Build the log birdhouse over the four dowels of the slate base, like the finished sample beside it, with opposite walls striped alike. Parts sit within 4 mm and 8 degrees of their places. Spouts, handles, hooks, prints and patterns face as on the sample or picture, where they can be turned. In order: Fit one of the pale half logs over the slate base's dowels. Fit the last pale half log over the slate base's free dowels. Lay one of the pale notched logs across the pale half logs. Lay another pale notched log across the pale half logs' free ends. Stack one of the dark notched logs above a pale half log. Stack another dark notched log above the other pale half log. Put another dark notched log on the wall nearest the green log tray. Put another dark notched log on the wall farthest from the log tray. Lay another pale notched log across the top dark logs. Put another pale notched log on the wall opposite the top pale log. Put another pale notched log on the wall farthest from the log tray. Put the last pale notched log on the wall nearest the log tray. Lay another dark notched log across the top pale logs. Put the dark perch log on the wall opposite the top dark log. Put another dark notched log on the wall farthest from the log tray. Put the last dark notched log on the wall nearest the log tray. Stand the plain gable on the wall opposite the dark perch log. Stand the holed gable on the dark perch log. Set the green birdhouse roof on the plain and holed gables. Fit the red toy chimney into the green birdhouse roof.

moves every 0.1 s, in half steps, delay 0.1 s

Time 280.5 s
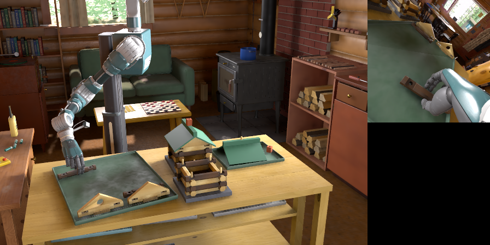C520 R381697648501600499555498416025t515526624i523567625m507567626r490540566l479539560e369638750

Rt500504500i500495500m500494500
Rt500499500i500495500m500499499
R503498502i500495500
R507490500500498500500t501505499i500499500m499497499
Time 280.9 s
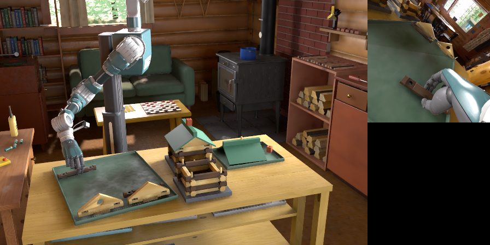C520 R381697647501600499554498416020t515527625i523562626m507562626r490540566l479539560e369638750

R512480496500496500500t501513497i500498498m499494498r500501498l500500498
R526478486500494500500t502518495i499496498m499492497r500500497l501500497
R541480474500490500500i499494497m500492496
R562482459500484500500i499493498m500491497r500500497l501501497
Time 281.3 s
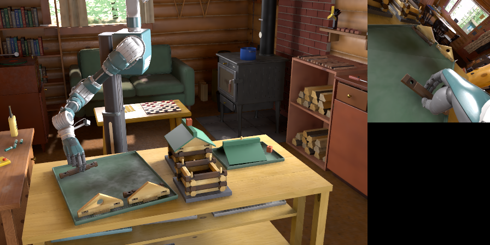C520 R385693645502600499557498418017t515530624i524562625m506562625r490540564l479539558e368637748

R581478448500478500500t501515496r500500497
R594476444499476502500l500500498
R599476447499476502500r500500497l500500498
R599474450500474500500
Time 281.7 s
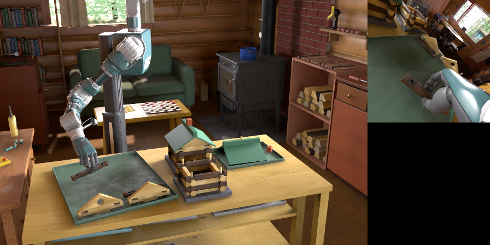C520 R401688634501600499569498428017t515529624i524562625m506561626r490540561l479540555e368637734

R601474451500474500500r500501497l500501498e536500397
R605474456500474500500
R607474460500474500500
R607472464499474502500t500515496m499491496r499501498l500501498
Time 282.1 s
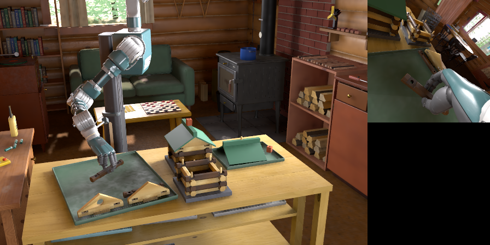C520 R422683623501600500582499442017t515529624i524562625m506561626r491541558l479541553e374637717

R607474467499474502500
R608474473498472499500
R611474476498472499500r500502499
R612472482500474500500
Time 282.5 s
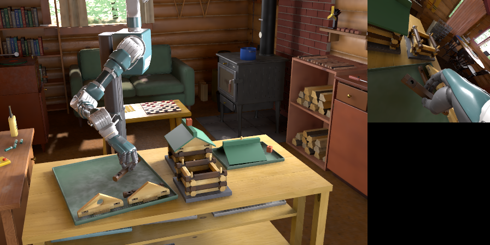C520 R444677616501600499591499460017t515529624i524562625m506561625r490542556l478541551e382634700

R612472485500474500500
R611474491500474500500
R611474494498474499500
R613474499498472499500
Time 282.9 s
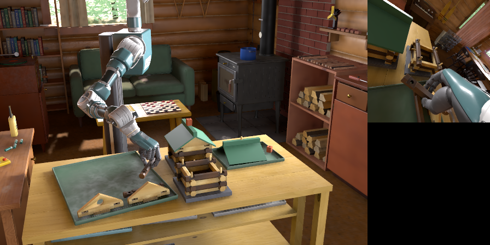C520 R467672612501600500597499478017t515529624i524562625m506561625r490543556l478542551e395630685

R614474505500472500500
R613474509500474500500
R611474513500474500500
R610474519500474500500
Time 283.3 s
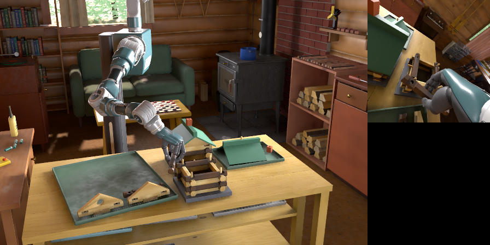C520 R491666612501600500600499498017t515529624i524562625m506561625r490543556l478542551e410624674

R607474522498476499500
R602476523498476499500
R593480525500478500500
R576484523500482500500
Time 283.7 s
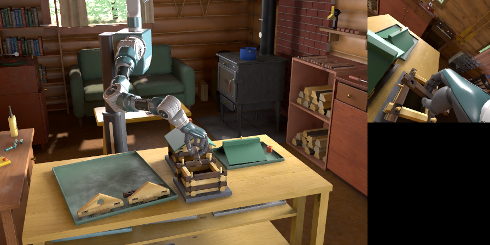C520 R513661616501600499599499516017t515529624i524562625m506561625r490543556l478542551e428618667

R560492522498486499500
R545500519498490499500
R534510517500492500500
R525518514501494498500
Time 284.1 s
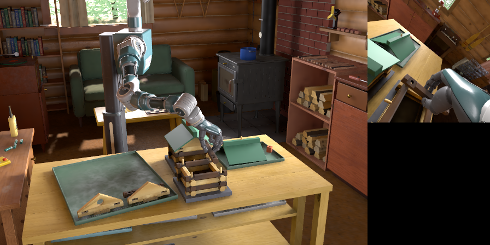C520 R526660619501600499597500525017t515529624i524562625m506561625r490543556l478542551e442616667

R518528512499496497500
R508530510498498499500
R502528508
R498516506
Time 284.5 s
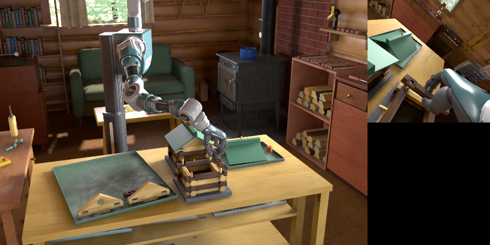C520 R530666620501600499596499528017t515529624i524562625m506561625r490543556l478542551e448618669

R497506505
hold
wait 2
R497500505497496498500t499515495i499494498
R495502504493494496500
